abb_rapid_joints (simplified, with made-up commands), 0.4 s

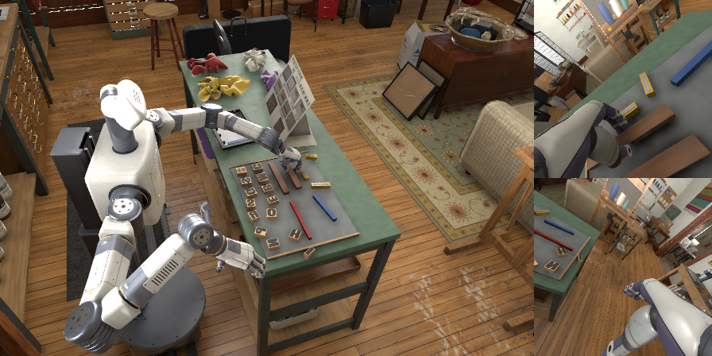R joints 84 95 -54 129 -92 83 -144, 403 -381 269, 0 0 -100, 100 0 0, 96, tips 15 -12 123, 21 106 124, 4 106 125, -13 107 122, -28 104 102. L joints 60 44 -62 96 37 -79 61, 640 249 41, 0 0 -100, -97 -25 0, 20, tips 15 -29 124, 24 -64 125, 6 -65 125, -10 -42 57, -22 -42 52. Torso joints 660. Base. Camera 403 -1016 1249, 7 71 -70, 100 -7 3
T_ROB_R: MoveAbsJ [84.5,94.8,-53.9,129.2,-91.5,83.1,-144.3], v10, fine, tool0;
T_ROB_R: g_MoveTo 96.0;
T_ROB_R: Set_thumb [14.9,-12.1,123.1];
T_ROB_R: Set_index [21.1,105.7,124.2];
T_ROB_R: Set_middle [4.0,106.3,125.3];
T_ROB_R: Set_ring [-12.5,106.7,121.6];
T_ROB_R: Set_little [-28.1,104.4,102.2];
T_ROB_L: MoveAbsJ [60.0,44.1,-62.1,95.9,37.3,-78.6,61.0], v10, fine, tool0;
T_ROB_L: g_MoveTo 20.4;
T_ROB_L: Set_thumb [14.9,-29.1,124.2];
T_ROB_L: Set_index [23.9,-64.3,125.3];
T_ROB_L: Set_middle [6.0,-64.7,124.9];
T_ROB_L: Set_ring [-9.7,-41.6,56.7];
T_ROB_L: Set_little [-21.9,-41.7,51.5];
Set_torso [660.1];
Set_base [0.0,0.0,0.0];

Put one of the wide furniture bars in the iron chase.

T_ROB_R: MoveAbsJ [84.4,94.8,-53.9,129.3,-91.6,83.0,-144.3], v10, fine, tool0;
T_ROB_L: MoveAbsJ [60.3,57.6,-58.5,105.0,45.1,-79.2,58.0], v300, fine, tool0;
T_ROB_L: g_MoveTo 5.4;
T_ROB_L: Set_thumb [16.7,-46.5,118.9];
T_ROB_L: Set_index [22.7,-55.5,122.6];
T_ROB_L: Set_middle [6.4,-58.4,122.6];
T_ROB_L: Set_ring [-10.7,-42.8,55.5];
T_ROB_L: Set_little [-21.4,-41.2,51.8];
